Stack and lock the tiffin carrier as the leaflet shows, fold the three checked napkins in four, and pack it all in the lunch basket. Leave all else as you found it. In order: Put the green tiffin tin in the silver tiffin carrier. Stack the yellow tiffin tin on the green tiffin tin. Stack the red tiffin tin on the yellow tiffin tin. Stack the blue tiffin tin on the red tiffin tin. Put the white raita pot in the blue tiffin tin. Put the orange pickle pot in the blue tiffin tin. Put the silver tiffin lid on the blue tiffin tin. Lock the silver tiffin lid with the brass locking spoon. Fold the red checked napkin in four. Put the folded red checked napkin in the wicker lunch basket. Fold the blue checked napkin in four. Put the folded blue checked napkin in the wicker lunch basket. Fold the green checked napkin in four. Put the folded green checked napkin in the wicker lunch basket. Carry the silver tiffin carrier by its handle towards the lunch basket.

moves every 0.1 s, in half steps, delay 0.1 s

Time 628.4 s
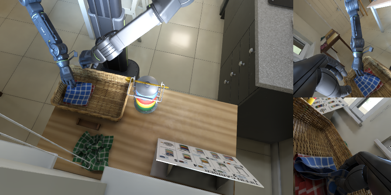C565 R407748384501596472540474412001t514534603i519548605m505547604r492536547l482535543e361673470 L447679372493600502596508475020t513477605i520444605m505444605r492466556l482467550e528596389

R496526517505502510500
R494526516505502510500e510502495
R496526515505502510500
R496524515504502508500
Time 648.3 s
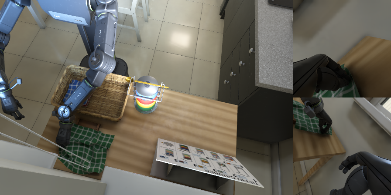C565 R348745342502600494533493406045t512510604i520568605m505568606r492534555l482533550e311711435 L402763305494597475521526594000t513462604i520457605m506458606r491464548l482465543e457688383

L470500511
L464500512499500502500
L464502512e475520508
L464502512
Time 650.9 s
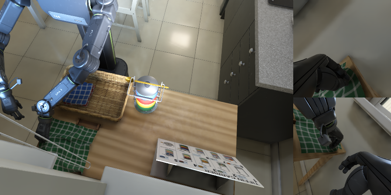C565 R348745342502600494533493406045t512510604i520568605m505568606r492534555l482533550e311711435 L377761311494596474521527594000t513462604i520457605m506458606r491464548l482465543e438693387

L509472505503502500500t500496499m499502499r500500501l501500501e515476489
L513472503504502498500i499502499l500500501e515474489
L523476504504504498500t500498499i499501500m500500499r500501503l501501502
L532478506506508500500t500501499i499500500m500499499r500501504l501502503
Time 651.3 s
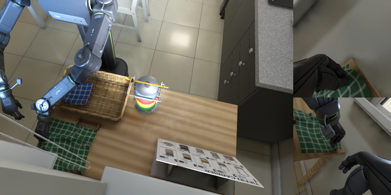C565 R347745342502600494533493406045t512510604i520568605m505568606r492534555l482533550e311711435 L378757311495597475522525594000t513463605i520457605m505458606r491464549l482465544e441689385

L542484506507510498500t500508500i500495500m500493500r500500504l500501505
L549486507507512498500t500503500i500499500m500498500r500500503l500501504
R510500501 L553490508507514498500t500507500i501494500m500494500l500500503
R520502498 L556490508507514498500t500502500i500498500m500498500r500500501
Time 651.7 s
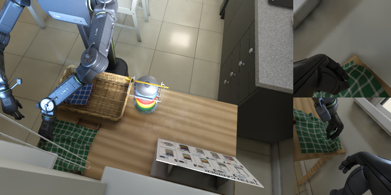C565 R348745342502600494533493406045t512510604i520568605m505568606r492534555l482533550e311711435 L385754312494598479528522594001t513468605i520454606m505454606r492465554l482467549e450685382

R534506494 L557492507505514497500t500507500i500493500m500493500r500500501e555478494
R545508491 L557492507505514497500t500502500i500498500m500498500e549476494
R550510487 L555492507507514498500t500507500i500494500m500494500r500501501
R553512487 L556492508507514498500t500502500i500498500m500498500
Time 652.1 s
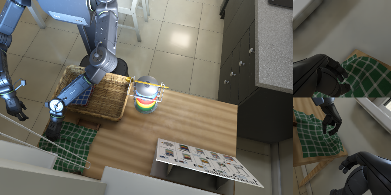C565 R353746340502600494533493406045t512510604i520568605m505568606r492534555l482533550e314712433 L395753313495598483536518591011t513473604i520449606m505448605r492465555l482467550e460681381

R552512489 L555490507507514498500t500506500i500494500m500494500
R553512490500498500500 L556492508507514495500t500502500i500498500m500498500
R553512490 L555492507507514495500t500506500i500494500m500494500
R553510490 L555492507507514498500t500502500i500498500m500499500
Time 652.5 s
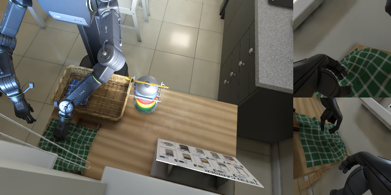C565 R362749338502600494533494406045t512510604i520568605m505568606r492534555l482533550e319714430 L404752314495599487544514589021t513478604i520444606m505443605r492466555l482467550e469677381

R550510490502500501500 L555492507507514498500t500506500i500494500m500495500
R550510490 L553490508507514498500t500502500i500499500m500499500
R552512489 L553490508505514497500t500506500i500495500m500494500e538486508
R552510489 L553490508505514497500t500502500i500499500m500498500e539494509
